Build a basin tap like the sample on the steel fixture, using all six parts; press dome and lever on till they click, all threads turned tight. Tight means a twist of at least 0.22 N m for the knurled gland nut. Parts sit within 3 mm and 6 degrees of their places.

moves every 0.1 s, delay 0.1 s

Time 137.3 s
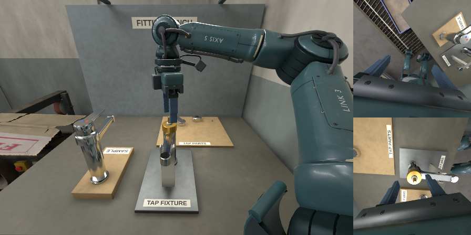C526 R495550349501600500528500404068e564508326 L417514279499600501581500558110e411483208 E464526

R520504550504490492500e490502504
R521513552504490492500
R520516551505489492500
R519519550505490492500
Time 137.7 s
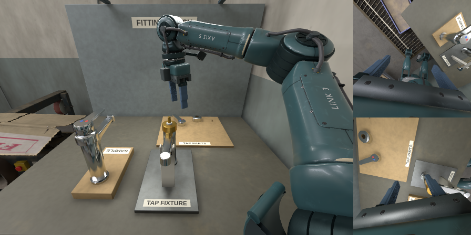C526 R503547369513599506542499409068e559509328 L417514279499600501581500558110e411483208 E464526

R519521550506490492500
R519522550506490492500
R519523550506489493500
R518524549507489493500
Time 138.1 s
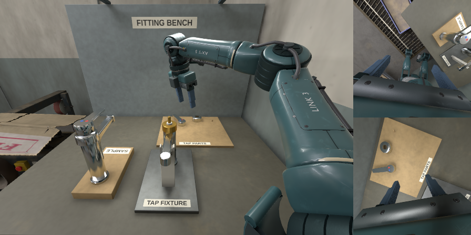C526 R512555390523596515555499417068e554514331 L417514279499600501581500558110e411483208 E464526

R518526549507490493500
R518527549507490493500
R517528547507490493500e488523509
R516530545508489494500e492527510
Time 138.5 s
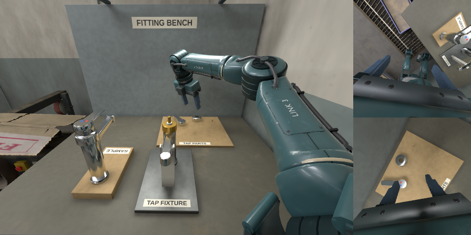C526 R520565410530592526567499426068e549520335 L417514279499600501581500558110e411483208 E464526

R513528538507491495500e494526507
R510524528506493496500
R505516516504495498500
R501508507
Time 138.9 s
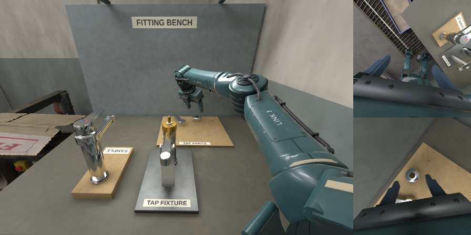C526 R526576425533586538576499435068e545530339 L417514279499600501581500558110e411483208 E464526

hold
hold
hold
R503509501500500500496
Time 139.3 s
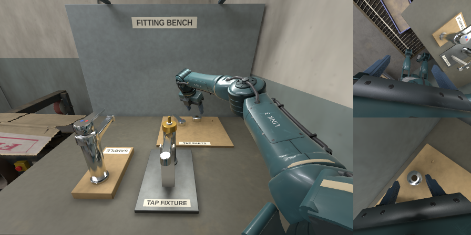C526 R527578427533586540577500437068e545532339 L417514279499600501581500558110e411483208 E464526

R506518502
R507522503
R505521504
R504518504
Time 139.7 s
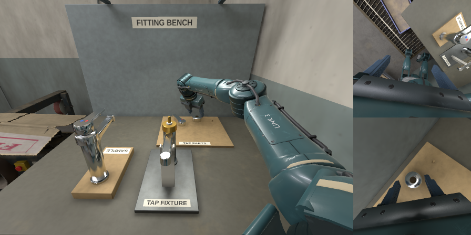C526 R528584428533586540577500437064e546534340 L417514279499600501581500558110e411483208 E464526

R502515503
R501508502
hold
R500500500
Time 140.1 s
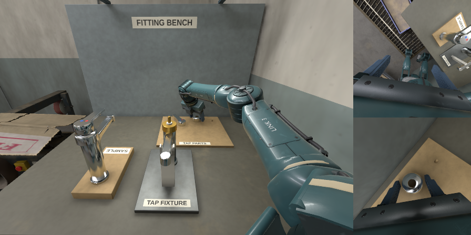C526 R530590429533586540577500437064e546537340 L417514279499600501581500558110e411483208 E464526

hold
R500500500501500500460
R500500500500500500460
R500500500500500500460
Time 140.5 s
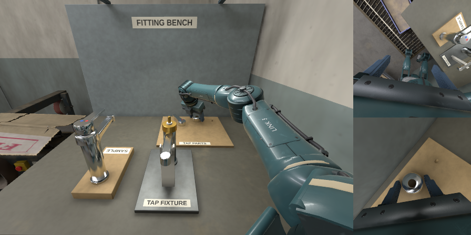C526 R530590429533585540577500437062e546537340 L417514279499600501581500558110e411483208 E464526

R500500500500500500460
R500500500500500500490
R500500500500501500490
R500499500500500500490
R500490500
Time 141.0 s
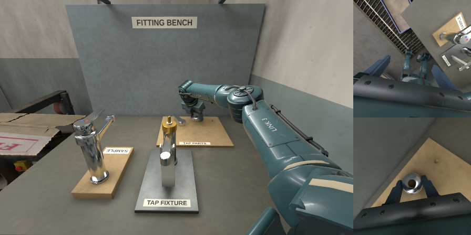C526 R530590429533585540577500436050e546537340 L417514279499600501581500558110e411483208 E464526

R499479499
R495469491500496500500
R491464481500491500500
R488464471500488500500
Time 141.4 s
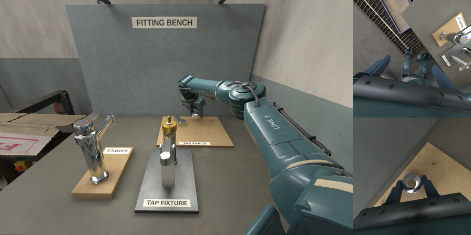C526 R529583428532586541579500438050e548534339 L417514279499600501581500558110e411483208 E464526

R485468464500487500500
R483470461500486500500
R483471458499486500500e527484487
R483473457499486500500
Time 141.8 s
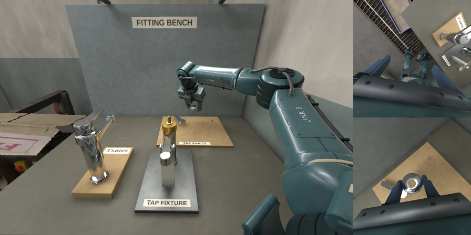C526 R522569414524585547589500454050e562525335 L417514279499600501581500558110e411483208 E464526

R482475456499486500500
R481476457499487500500
R481476456500486500500
R481477455500486500500
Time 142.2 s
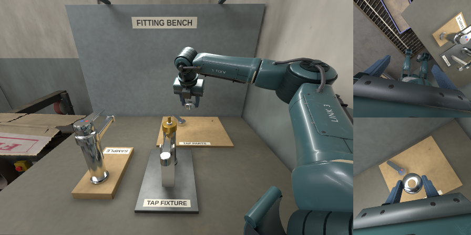C526 R515558396514586550596500473050e571521330 L417514279499600501581500558110e411483208 E464526

R481479455499486499500e507490492
R480479454499486499500e504488492
R480480454499486500500e502489493
R480482453499486500500
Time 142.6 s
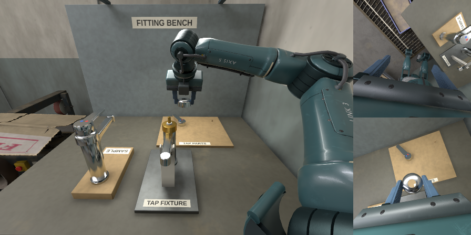C526 R506548377504585552600499493050e575517326 L417514279499600501581500558110e411483208 E464526

R480484453499486500500
R480488453499487500500
R481494455499488500500
R486508468500490500500
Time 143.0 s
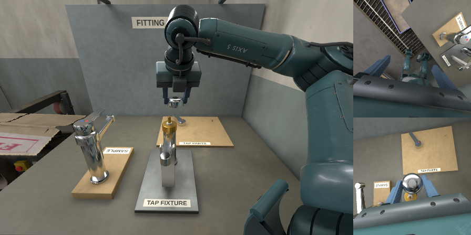C526 R498541357493586551599500513050e574513324 L417514279499600501581500558110e411483208 E464526

R493519484500494500500
R498524495e503506502
R499522499e503504501
R500513500
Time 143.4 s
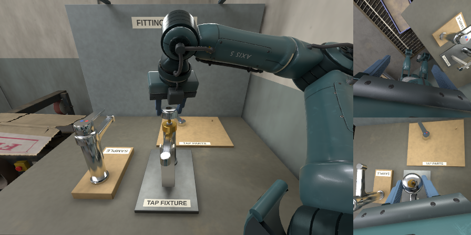C526 R494547348489586550597499523050e574514324 L417514279499600501581500558110e411483208 E464526

R500504500
hold
hold
R500501501
R500502501
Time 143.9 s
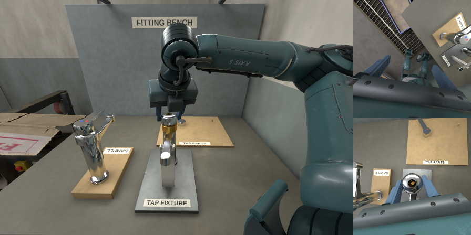C526 R494550348489586550597500523050e574514325 L417514279499600501581500558110e411483208 E464526

R500505500
R500508500
R500510500
R500512500
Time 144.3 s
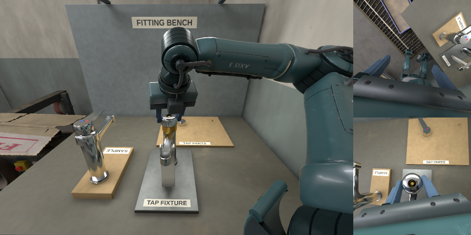C526 R494552348489586550597499523050e575515325 L417514279499600501581500558110e411483208 E464526

R500513500
R500511500
R500506500
hold
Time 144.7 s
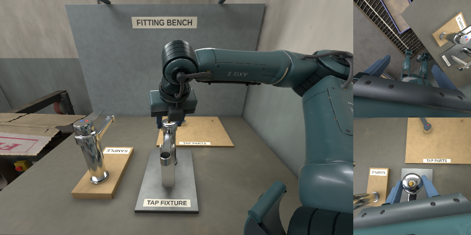C526 R494557348489586550597500523050e575517326 L417514279499600501581500558110e411483208 E464526

hold
R500507500
R500511500
R500514500
R500516500
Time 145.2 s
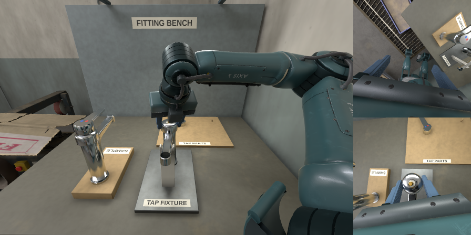C526 R494557349488585551597500522050e575517326 L417514279499600501581500558110e411483208 E464526

R500517500
hold
hold
R500510499
R500503499
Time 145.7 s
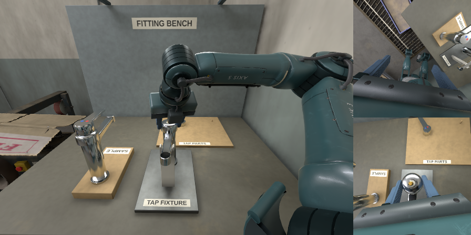C526 R494557349488584553597500522050e575517327 L417514279499600501581500558110e411483208 E464526

R500496499
R500490499
R500489500
hold
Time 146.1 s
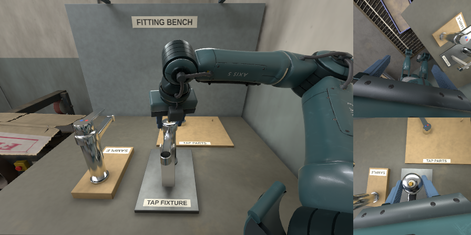C526 R494556348489586550597499523050e575517326 L417514279499600501581500558110e411483208 E464526

hold
hold
R500501499
R500504499
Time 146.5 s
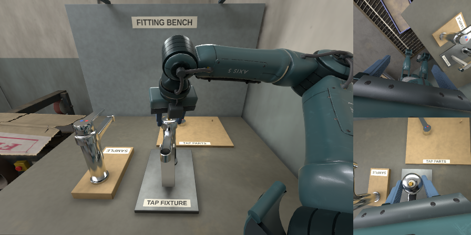C526 R494555348489586550597499523050e575516326 L417514279499600501581500558110e411483208 E464526

R500506499
R500505499
R500501499
Re501497498
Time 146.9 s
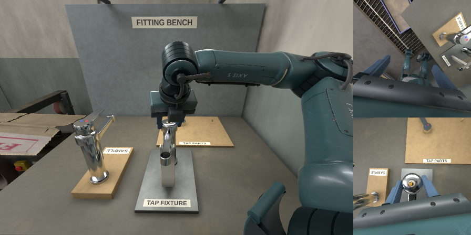C526 R494557348489586550597499523050e575517326 L417514279499600501581500558110e411483208 E464526

hold
hold
R500502500499500500514
hold
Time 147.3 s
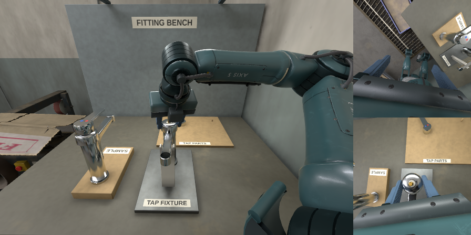C526 R494557348489585551597499523050e575516326 L417514279499600501581500558110e411483208 E464526

hold
hold
R500498500
R500489500
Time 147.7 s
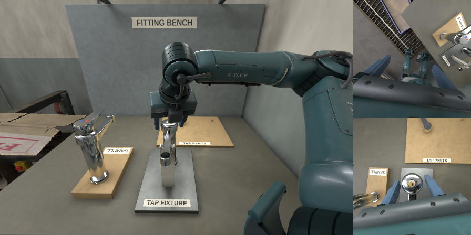C526 R494558348489586550597499523064e575517326 L417514279499600501581500558110e411483208 E464526

R500478501
R502471510498500500500
R505471522496501499500
R508484536494501499500
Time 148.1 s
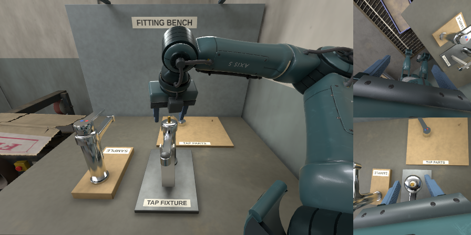C526 R494550350489586549597500523064e575515325 L417514279499600501581500558110e411483208 E464526

R509501545493501498500
R510513550493502498500e496507506
R509518550494502499500
R509521548494502499500
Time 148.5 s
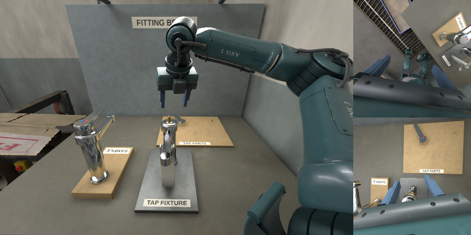C526 R498548367492591540598500521064e573517327 L417514279499600501581500558110e411483208 E464526

R509523547494502499500
R509525547494502499500
R509526545494501499500
R508528544494501499500
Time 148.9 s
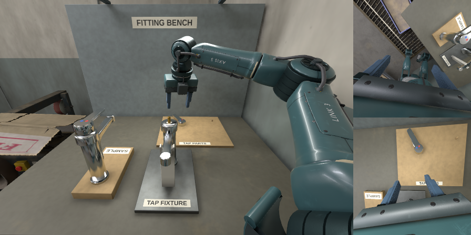C526 R502557387494595531598500518064e568521331 L417514279499600501581500558110e411483208 E464526

R508529543494502499500
R507531542494502499500
R507531539494502499500
R505527529496501499500
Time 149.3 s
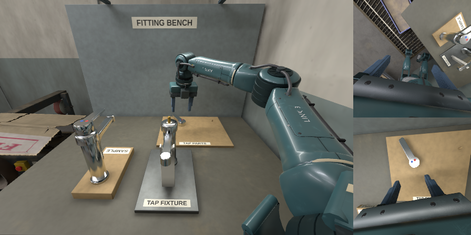C526 R506568403496597523599500516064e556526336 L417514279499600501581500558110e411483208 E464526

R503522518497501499500
R501512508
hold
hold
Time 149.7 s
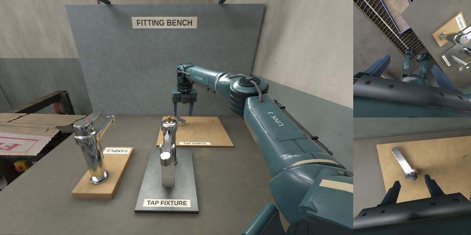C526 R508579414498599516599500514064e545532339 L417514279499600501581500558110e411483208 E464526

R500500500
R500502501500500500494
R499509502500498500500
R497517503500497500500
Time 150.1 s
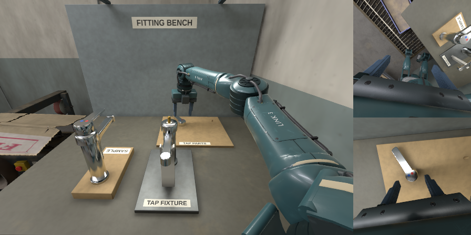C526 R508579414498599516599500514063e545532339 L417514279499600501581500558110e411483208 E464526

R498522504
R498521503500499500500
R499518502500499500500
R499515501
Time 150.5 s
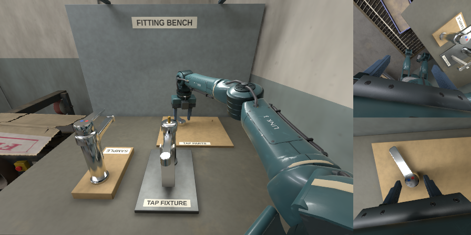C526 R508587416497599516599500517058e544536340 L417514279499600501581500558110e411483208 E464526

R500509501
R500503500
hold
hold
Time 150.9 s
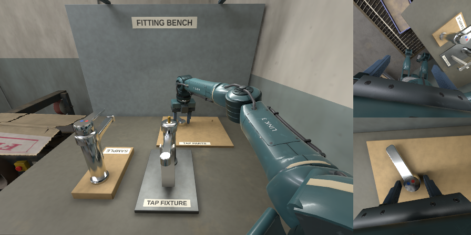C526 R507591416497599516598500518058e544537341 L417514279499600501581500558110e411483208 E464526

R500500500500500500460
R500500500500500500460
R500500500500500500460
R500500500500500500460
R500500500500500500460
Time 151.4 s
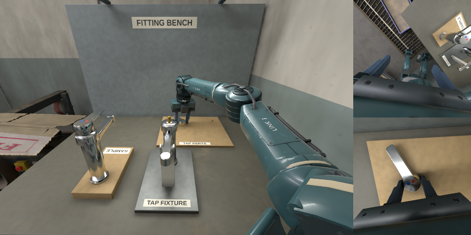C526 R507591416497599516598500518042e544537341 L417514279499600501581500558110e411483208 E464526

R500500500500500500490
R500498500500500500490
R500489500500500500490
R500478500500499500500
R499475498501493500500
